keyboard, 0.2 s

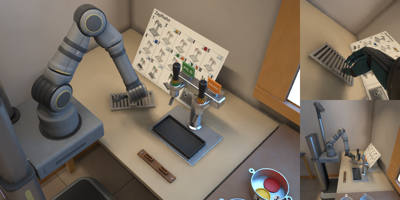R -58 1118 1057, -1 99 16, -4 -16 99, 17, tips 13 24 105, 20 54 106, 6 54 105. Base. Camera 1198, 1 73 68, 100 -1 0

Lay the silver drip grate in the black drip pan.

> a2 f15 s1 i1 q2
